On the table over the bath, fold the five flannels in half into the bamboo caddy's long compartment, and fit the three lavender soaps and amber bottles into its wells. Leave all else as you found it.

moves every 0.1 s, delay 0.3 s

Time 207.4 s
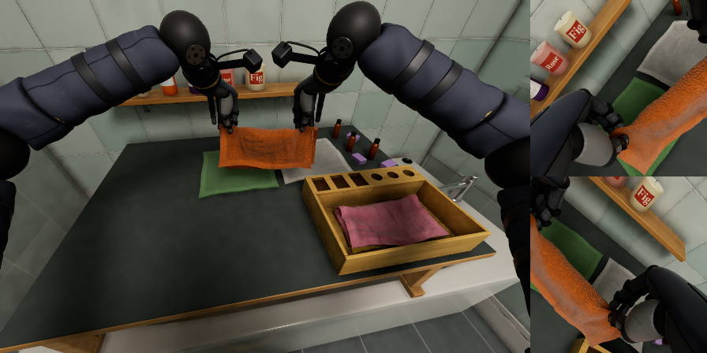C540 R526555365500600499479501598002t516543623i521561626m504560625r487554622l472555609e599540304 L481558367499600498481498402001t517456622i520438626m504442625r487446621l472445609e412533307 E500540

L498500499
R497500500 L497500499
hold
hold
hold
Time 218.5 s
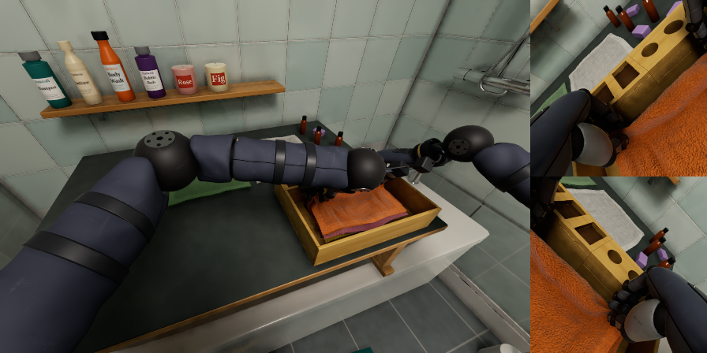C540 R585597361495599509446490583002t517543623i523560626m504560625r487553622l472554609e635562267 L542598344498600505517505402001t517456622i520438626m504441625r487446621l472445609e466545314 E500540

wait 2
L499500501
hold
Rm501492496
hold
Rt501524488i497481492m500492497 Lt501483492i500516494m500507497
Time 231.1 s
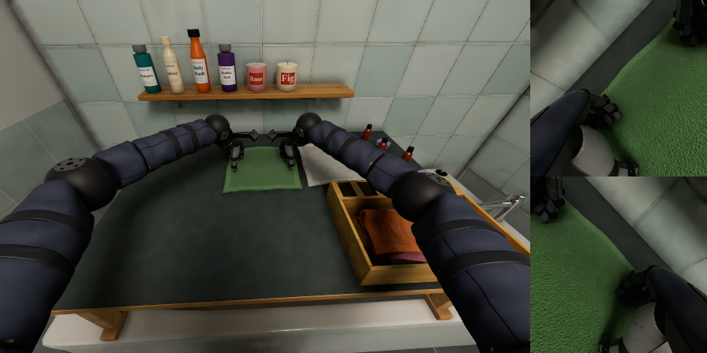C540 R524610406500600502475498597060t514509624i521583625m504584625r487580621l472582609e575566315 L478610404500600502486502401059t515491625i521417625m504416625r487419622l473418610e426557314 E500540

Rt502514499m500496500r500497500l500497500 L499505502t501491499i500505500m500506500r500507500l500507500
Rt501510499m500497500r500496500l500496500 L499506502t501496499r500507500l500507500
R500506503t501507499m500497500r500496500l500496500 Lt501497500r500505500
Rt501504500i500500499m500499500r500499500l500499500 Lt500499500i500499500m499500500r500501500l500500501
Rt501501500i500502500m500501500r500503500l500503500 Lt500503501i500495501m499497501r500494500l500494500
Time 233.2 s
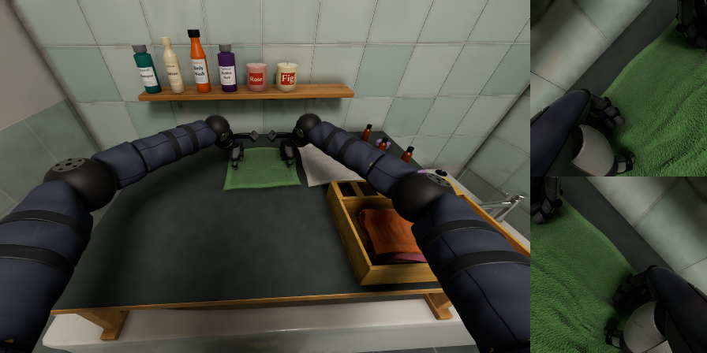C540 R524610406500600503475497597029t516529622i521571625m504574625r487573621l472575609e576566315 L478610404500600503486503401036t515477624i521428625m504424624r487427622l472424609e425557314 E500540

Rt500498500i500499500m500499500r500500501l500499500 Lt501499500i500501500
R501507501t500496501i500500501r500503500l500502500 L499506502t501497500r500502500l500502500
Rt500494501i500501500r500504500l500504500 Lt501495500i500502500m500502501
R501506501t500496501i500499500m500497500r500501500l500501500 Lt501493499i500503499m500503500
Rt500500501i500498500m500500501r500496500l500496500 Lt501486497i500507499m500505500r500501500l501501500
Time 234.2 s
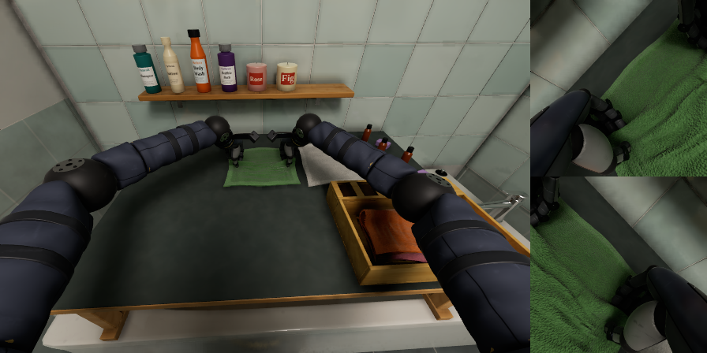C540 R524610406500600503475497597025t515529624i521567625m504571625r487566622l472568609e576566315 L478610404500600504485504401015t516462621i521434624m504430625r487433622l473431609e425558314 E500540

Rt501516495i500493499m500496499 L500506500t501495499i499505499m500505499r500501500l500501500
Rt502518494i500491498m500495499r500499500 Lt501491497i499507498m500506499r500502500l500502500
Rt502516494i499490497m500494499r500498500l500498500 Lt501491497i500508498m500507499r500503500l500503500
Rt501513495i499489497m500494499r500498500l500497500 L499506499t501491496i500509498
R501505499m500495499r500498500 Lt501490496i500510498m500507499
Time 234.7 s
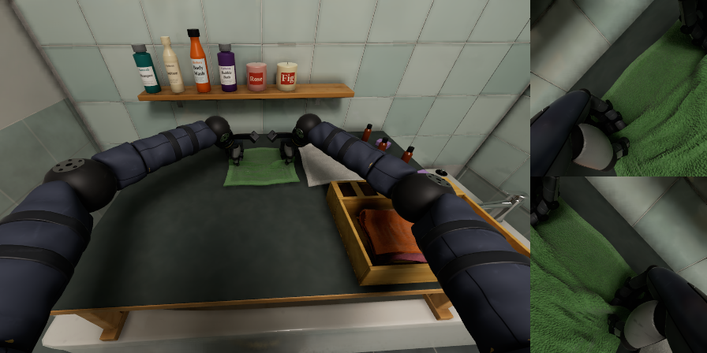C540 R524610406500600503475497597008t516542620i521562624m504567624r487564622l472566609e576566314 L478610404500600504485504401010t516459621i521436624m504432624r487436622l473434609e425558314 E500540

Rt502515494i500487496m501495499r500497500l500497500 Lt501487494i499511497m500508498r500501500l500501500
R501506500m501495499r500497500 Lt501486494i499513496r500502500l500502500
Rt502516493i500485496m500494499r500497500l500498500 Lt502484492i499514495m501508497r500502500l500502500
Rt501517492i499485495l500498500 Lt502484492i500515495m501508497r500502500l500502500
Rt501518491i499484494m500494498r500498500l500498500 Lt502483492r500502500
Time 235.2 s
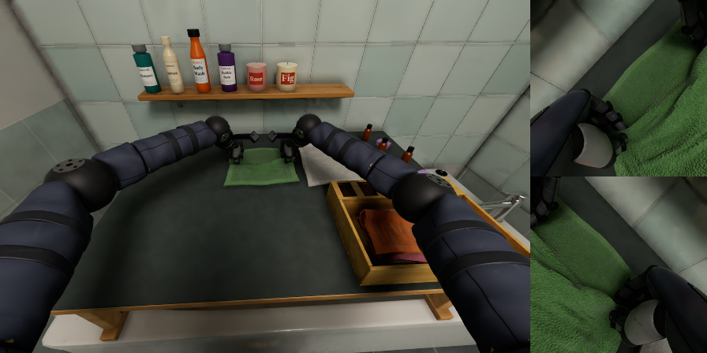C540 R524610406500600504475496597002t517545620i521561624m505562624r487560622l472562609e576566314 L478610404500600504485504401002t516454620i520438624m504436624r487439622l472437609e425558314 E500540

Rt502519490i499483494m500493498r500498500l500498500 Li500516495m500507498l500501500
Lt502483491m500508498l500501500
Lt502483491i499517494r500501500l500501500
Rt502520490i499482494r500499500l500499500 Lt502482490r500502500l500502500
Rm501493497 Li499517494m500508497
Rt502521490r500499500l500499500
Rr500499500l500499500
Ri499482493m500493497r500499500
R500506500r500499500l500499500 Li499518494
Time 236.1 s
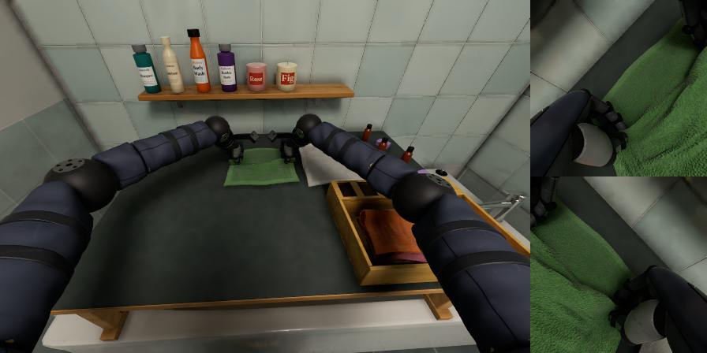C540 R524610406500600504475496597001t517545621i522561625m504560624r487556622l472557609e576566314 L478610404500600504485504401000t517453620i521438625m504439624r487443622l472442609e425558314 E500540

Rt502522489i498481493m500492497
Lt502481490m501508497
Rr500499500 Lr500501500
Rl500499500 Lm501509497l500501500
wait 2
R502505500 L498506499i500518493
R501504500 L498504499498500501500t502480490
R501502500 L499502499
R501499500i500480493r500499500 L499499499
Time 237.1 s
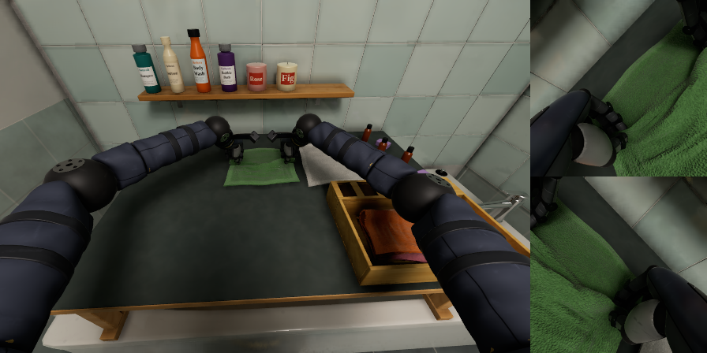C540 R524610406500600504475496597001t516544621i520561626m504559624r487555622l472556609e576566314 L478610404501600504485504401000t517453620i521438625m504439625r487444622l472442609e425558314 E500540

R501495500499501500500 L499496499i498519493r500501500
R501492500t502523488m500492497 L499492499498500500500
R500489499i499480492l500499500 L500490499
R500489499t502524488r500499500 L500489500i500519493l500501500
R500488500499500500500m501492497 L500488500500500501500m500508497
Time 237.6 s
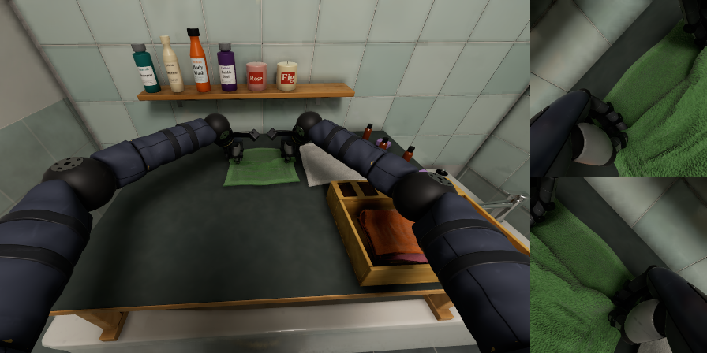C540 R524608405500600502476498597001t517544622i521560626m504559624r487554622l472556609e576565314 L478608403500600502485502401000t516453621i520438625m504440625r487445622l472442609e426556313 E500540

R500488500 L500488499
R500487499 L501487499t502479489
R500487499 L500487499m500508496
R500486499 L500487499r500501500
R500486499 L500486499
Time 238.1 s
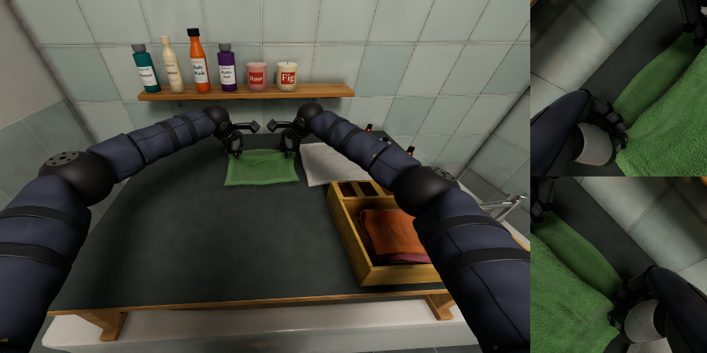C540 R524602405500600502476498597000t518544622i523560626m505559625r487553622l472555609e576562315 L478602403499600501485501401000t517454621i521439626m504441625r487445622l472443609e426553314 E500540

R500484498 L501484498
R501483497 L501482497
R501481497501499500500 L501481496
R502480497 L501480496e499487499
R502480496 L502480496501499500500
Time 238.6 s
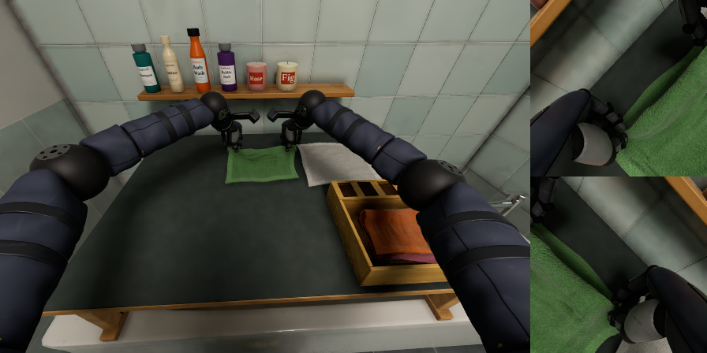C540 R524593404500600501476499597000t518544622i523560626m505559625r487553622l472555609e576558315 L478594402499600501485501401000t517454621i521439626m503441625r487446622l472443609e425550313 E500540

R502480496 L503480495
R502479496501499500500 L503480494
R502479495e506488498 L502479494501499500500e500495500
R503481494 L503480494e499489498
R503482494 L503482493
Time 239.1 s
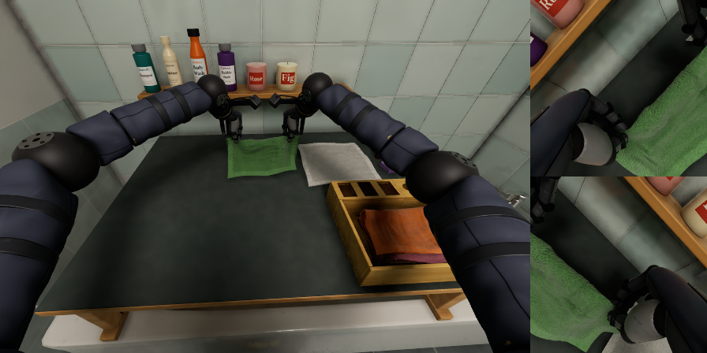C540 R525582402500600503474497597000t518544622i523560626m505559625r487553622l472555609e578554314 L479583400499600502486502401000t516454621i521439626m503441625r487446622l472443609e425544313 E500540

R503483494501499500500 L503482493501499500500
R503484493 L504485492
R505485492501499500500 L505485491501499500500
R506485491501499500500 L507486489
R508485489501499500500 L508485487501499500500
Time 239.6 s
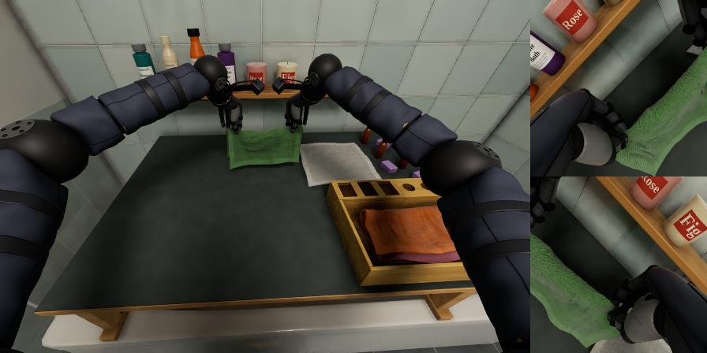C540 R527573399500600504473496596000t518544622i523560626m505559625r487553622l472555609e582548313 L481572396499600504488504401000t516453621i521439626m503441625r487446622l472443609e424538312 E500540

R509486488501498500500 L509485485501499501500
R511487486501498500500 L511486484501498501500
R511487485501498500500 L513487483501498500500
R512486484501498501500 L513487481501498500500e501488497
R513487483501498501500 L513488480501498500500e501486496
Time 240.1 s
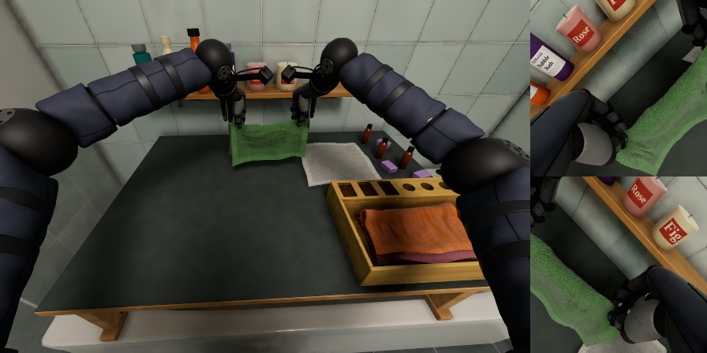C540 R531565393500600507471494595000t518544622i523560626m505559625r487553622l472555609e589546311 L486565389498600506490506401000t516453621i521439626m503441625r487446622l472443609e423534310 E500540

R515488481502498500500 L515488479502498500500e502489497
R516488481502498500500 L517488478
R516488481501498500500 L517488477501498501500
R516489480501498500500 L517489477502498501500
R515491481501498500500 L516491478502498500500
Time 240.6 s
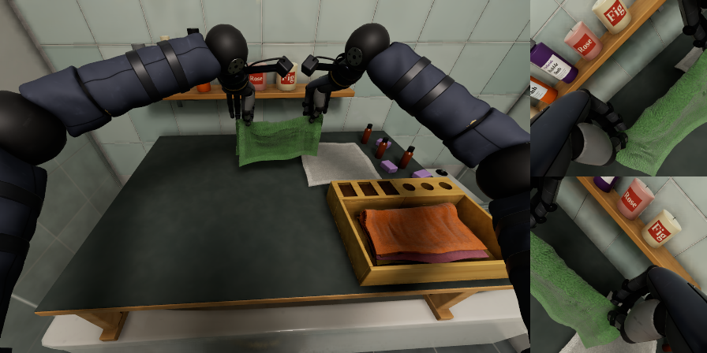C540 R539558383499599510467490594000t518544622i524560626m505559625r487553622l472555609e601546305 L494558378498600509494509401000t516453621i521439626m503441625r487446622l472443609e424528309 E500540

R513492483501498500500 L514492480501498500500
R510495487 L511494485
R508497491501499500500 L507497490500499500500
R504498496 L503499495
hold
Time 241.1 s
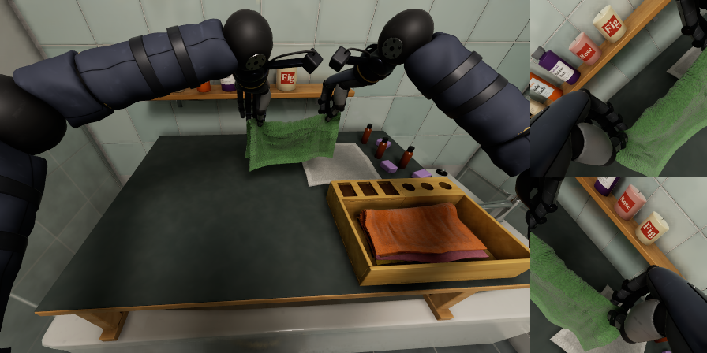C540 R546553374498599512464488593000t518544622i524560626m505559625r487553622l472555609e610546299 L502553367497599512497512401000t516453621i521439626m503441625r487446622l472443609e428524308 E500540

hold
R499500500
hold
L500500500501500500500
hold
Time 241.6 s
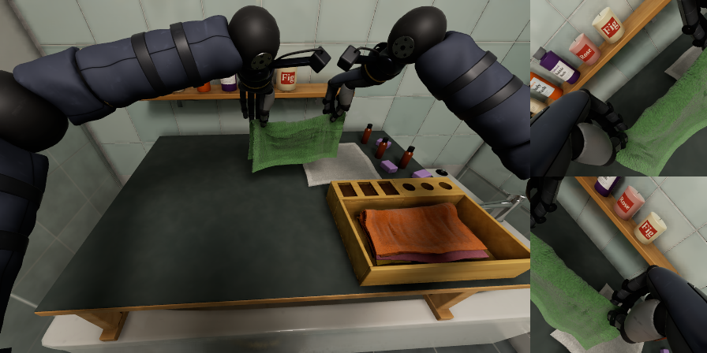C540 R547553373498599513464487592000t518544622i524560626m505559625r487553622l472555609e611546298 L503553365497599512498512401000t516453621i521439626m503441625r487446622l472443609e428523308 E500540

hold
B500500492
B500500477
R502500499 L502500499 B500500459
R504500499m500491496 L504499499 B500500445
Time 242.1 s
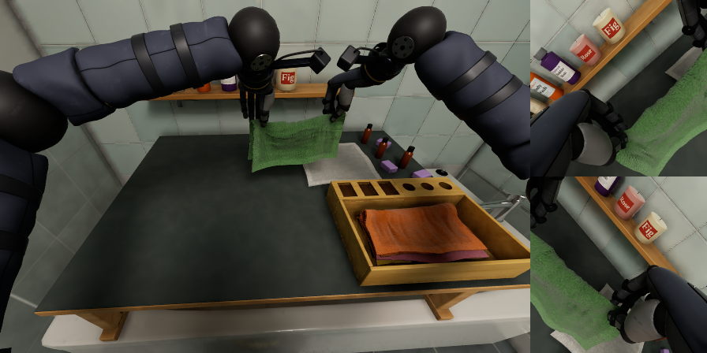C540 R547553373498599513463487592000t518544622i524560626m505559625r487553622l472555609e611546298 L502553366497599513498512401000t516453621i521439626m503441625r487446622l472443609e428523308 E500540

R503500499500500501500 B500500438
B500500439
B500500448
B500500461
B500500479
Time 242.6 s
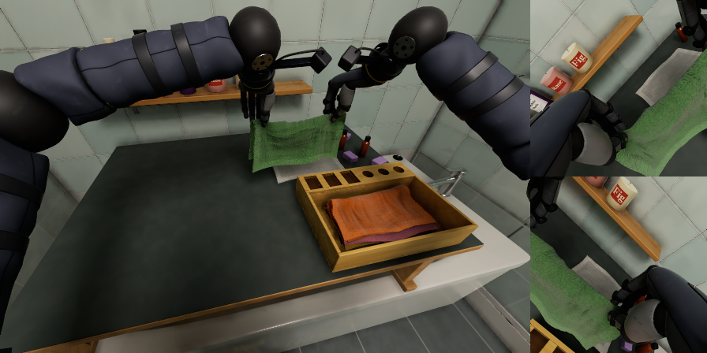C540 R548553373498599513464487592000t518544622i524560626m504559625r487553622l472555609e611546298 L503553366497599512498512401000t517453621i521439626m503441625r487446622l472443609e428523308 E500540

L498500500
R497500501 L497500500
hold
hold
hold
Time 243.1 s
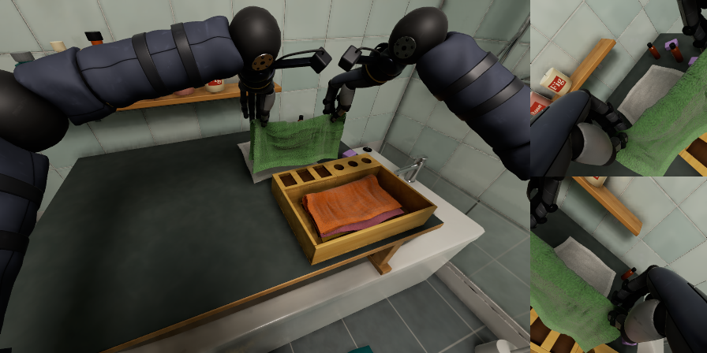C540 R547553373498599513464487592000t518544622i524560626m504559625r487553622l472555609e611546298 L503553366497599513498512401000t517453621i521438626m503441625r487446622l472443609e428523308 E500540

hold
hold
hold
hold
hold
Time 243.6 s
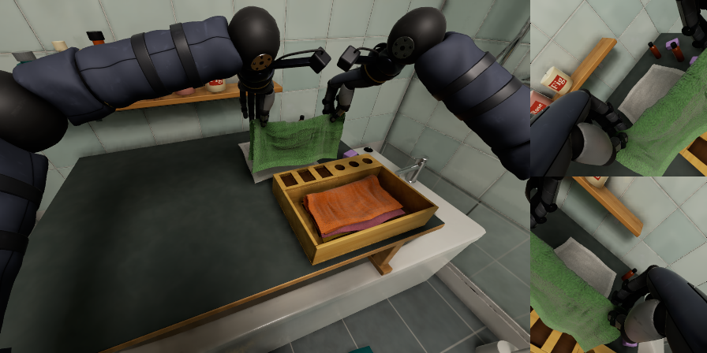C540 R547553373498599513464487592000t518544622i524560626m504559625r487553622l472555609e611546298 L503553366497599513498512401000t517453621i521438626m503441625r487446622l472443609e428523308 E500540

hold
hold
hold
hold
hold
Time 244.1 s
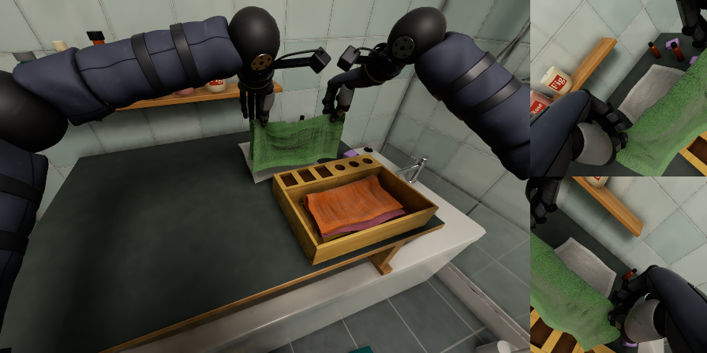C540 R547553373498599513464487592000t518544622i524560626m504559625r487553622l472555609e611546298 L503553366497599513498512401000t517453621i521438626m503441625r487446622l472443609e428523308 E500540

hold
hold
hold
hold
hold
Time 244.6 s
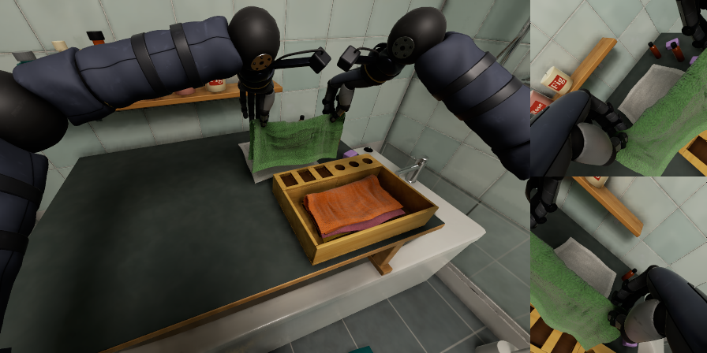C540 R547553373498599513464487592000t518544622i524560626m504559625r487553622l472555609e611546298 L503553366497599513498512401000t517453621i521438626m503441625r487446622l472443609e428523308 E500540

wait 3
R504500501500499500500 L504500500500499500500
R509500503 L509500501
R514500504500498500500 L515500501501498500500
R518500505501497500500 L519500501501497500500
R522500507501497501500 L523500501501497500500
R524501507501496501500 L525499501501497500500
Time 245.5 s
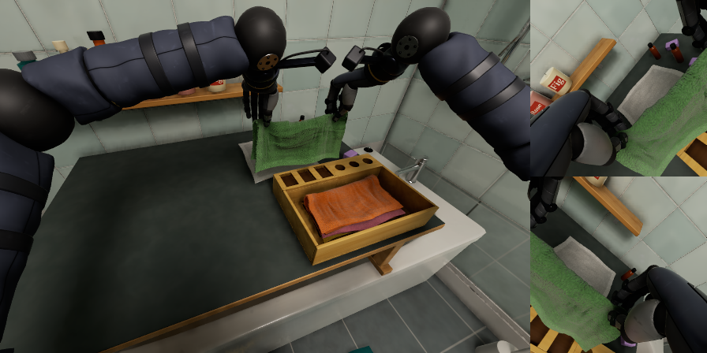C540 R551553374498599513462487591000t518544622i524560626m504559625r487553622l472555609e612547297 L506553366497599513500513401000t517453621i521438626m503441625r487446622l472443609e432523309 E500540

R524502506500496500500 L524500501501496500500
R522502506500497500500 L523500501501496500500
R519501505501497500500 L521500501501497500500
R518502504501497500500 L519501500501498500500e522498499
R516503503501497500500 L517501499501498500500e519497498
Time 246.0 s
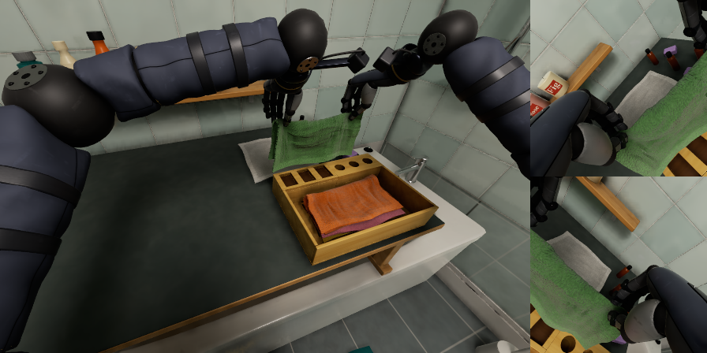C540 R563553378496599514456486589000t518544622i524560626m504559625r487553622l472555609e616549294 L519553367496599514506514401000t517453621i521439626m503441625r487446622l472443609e446522310 E500540

R515502503 L515500499501498500500e518498498
R512502502500498500500 L513500498500498500500e515499498
R510503501500498500500 L510501497500498500500
R507504500501499500500 L508502497
R505504499501499500500 L507503497501499500500
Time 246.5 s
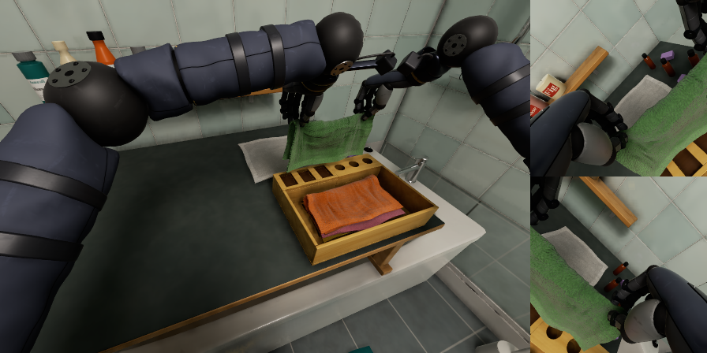C540 R572555380495599514451485586000t518544622i524560626m504559625r487553622l472555609e618551292 L528553366495599515510515402000t516453621i521439626m503441625r487446622l472443609e457521309 E500540

R504506497 L505504497
R504508496 L504506497501499500500
R505509496501499500500 L504508497
R505510496 L504509496
R504510495 L504510496
